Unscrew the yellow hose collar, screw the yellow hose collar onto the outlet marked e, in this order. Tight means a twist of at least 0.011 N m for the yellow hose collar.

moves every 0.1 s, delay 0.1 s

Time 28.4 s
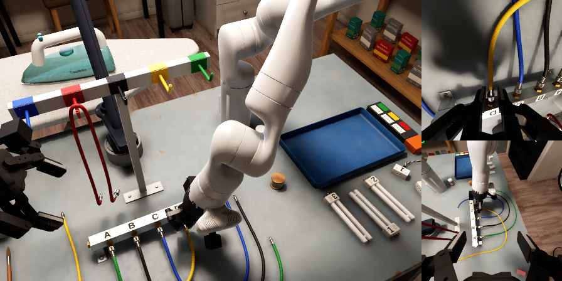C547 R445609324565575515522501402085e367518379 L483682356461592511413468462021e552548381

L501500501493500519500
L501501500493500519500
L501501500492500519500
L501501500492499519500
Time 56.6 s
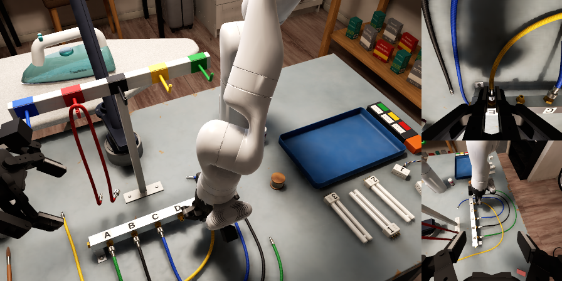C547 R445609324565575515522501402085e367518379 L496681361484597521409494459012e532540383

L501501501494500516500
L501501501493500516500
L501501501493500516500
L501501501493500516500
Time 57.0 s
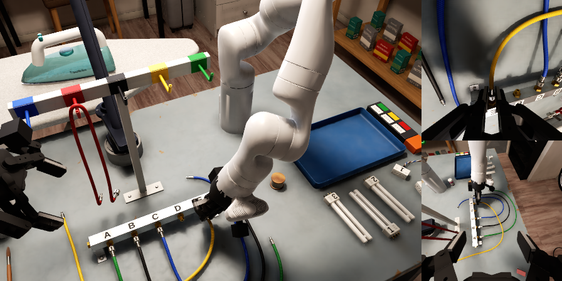C547 R445609324565575515522501402085e367518379 L496681362461591510414468462012e553543388

L501501501493501517500
L501501501493501517500
L501501501494500517500
L501501501494500516500
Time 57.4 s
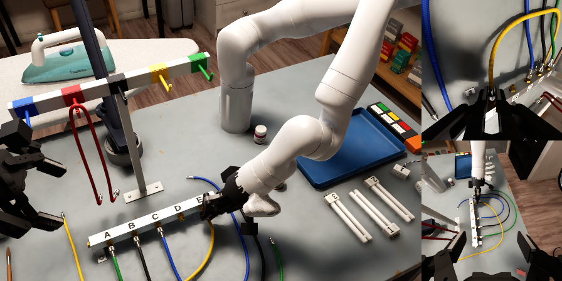C547 R445609324565575515522501402085e367518379 L497682362439579501425443467012e580556395

L501501500493500516500
L501501500493500515500
L501500500495500510500
L501500500
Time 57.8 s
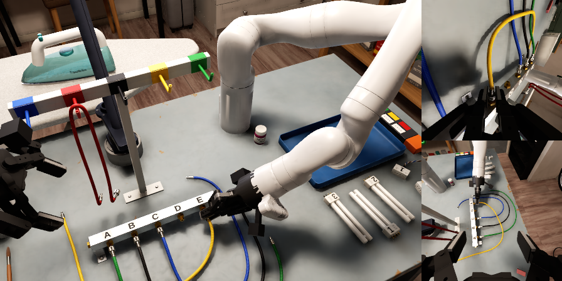C547 R445609324565575515522501402085e367518379 L497682362423563494440425473012e602577404

hold
hold
L501500500498500504500
L501500500497500508500
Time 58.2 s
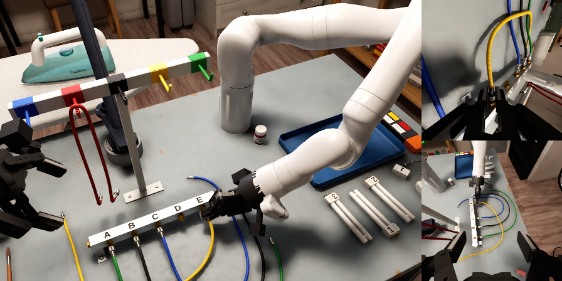C547 R445609324565575515522501402085e367518379 L497682362422562494441423475012e604581406

L501500500498500506500
L501500500499500502500
hold
hold
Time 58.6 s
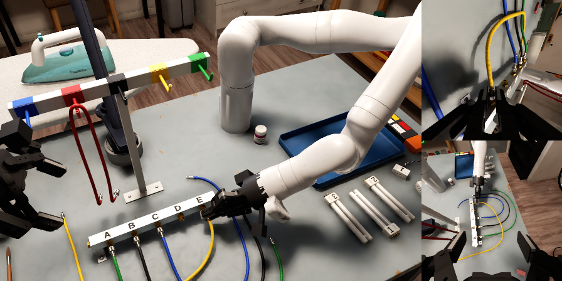C547 R445609324565575515522501402085e367518379 L497682362417556492447418477012e609589410

L501500500500500500514
hold
hold
hold
hold
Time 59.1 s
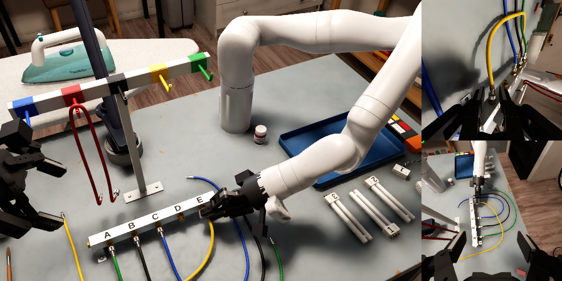C547 R445609324565575515522501402085e367518379 L497682362417556492447418477026e610589410

hold
L504497501
L512491502e505497515
L520484501501500497500e498478518
L522478501504500492500
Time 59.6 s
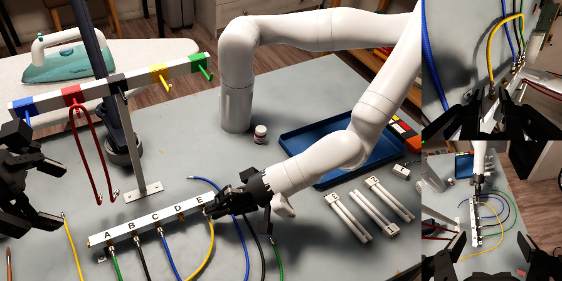C547 R445609324565575515522501402085e367518379 L501679362418556492447419476026e610588413

L519473500506500488529
L515469498506500486500
L510467497506500486540
L506466497507501486540
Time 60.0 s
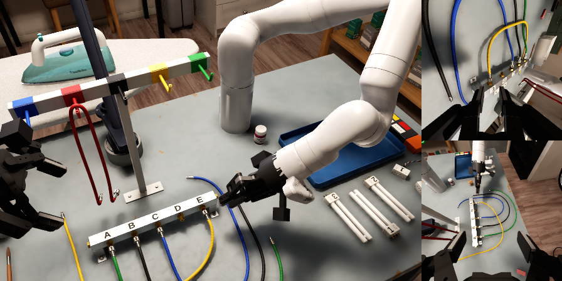C547 R445609324565575515522501402085e367518379 L509667362430571497433432470034e599563417

L502465496507501486540
L501465496506501486521
L500473497505500489500
L499487498
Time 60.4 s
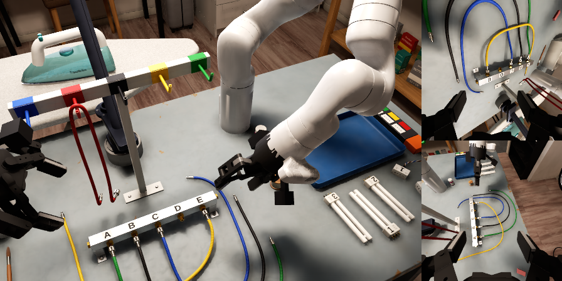C547 R445609324565575515522501402085e367518379 L511652360446584504420451465085e576540418

hold
hold
hold
hold
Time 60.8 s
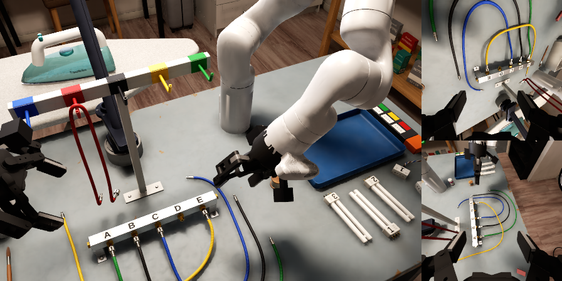C547 R445609324565575515522501402085e367518379 L510650360448585505419453464085e571537418

hold
hold
hold
hold
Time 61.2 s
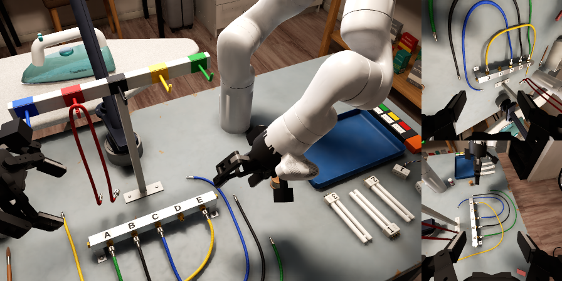C547 R445609324565575515522501402085e367518379 L510650360448585505420453464085e571537417

hold
hold
hold
hold
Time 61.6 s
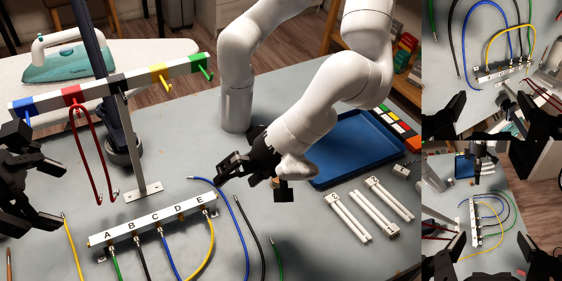C547 R445609324565575515522501402085e367518379 L510650360448585505420453464085e571537418

done
